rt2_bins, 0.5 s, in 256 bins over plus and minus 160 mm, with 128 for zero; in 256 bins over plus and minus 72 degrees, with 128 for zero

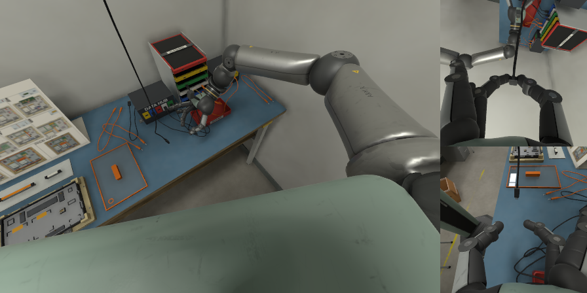R 506 45 145, -42 70 -58, 85 52 0, 34, tips 0 -27 145, 23 103 129, 0 25 146, -23 101 130. L 490 72 597, 32 -54 -78, 85 52 -1, 8, tips 0 14 143, 23 -87 141, 0 -12 146, -23 -78 145. Base. Camera 119 -12 659, 47 -9 -88, -19 -98 0

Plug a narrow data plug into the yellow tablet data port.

0 128 128 128 128 128 128 186 128 128 128 128 128 128 128 128 128 128 128 128 128 128 128 128 128 128 255 128 128 128 128 128 128 128 128 127 128 128 128 128 128 128
